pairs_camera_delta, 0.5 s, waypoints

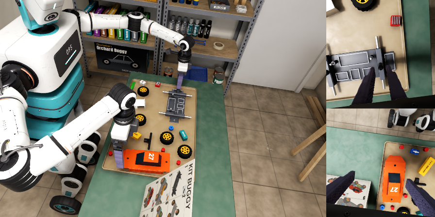R -137 144 815, -9 69 72, 13 -71 69, 128. L 90 -135 1269, -9 69 72, 12 -71 70, 27. Base. Camera 901, 9 -69 -72

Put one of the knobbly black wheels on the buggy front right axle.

R: position x=+0 y=+0 z=+0 | L: position x=-3 y=+24 z=+25 rotation rx=-0.1 ry=+0.0 rz=+0.0 | base forward=+0 left=+0 turn_left=+0.0
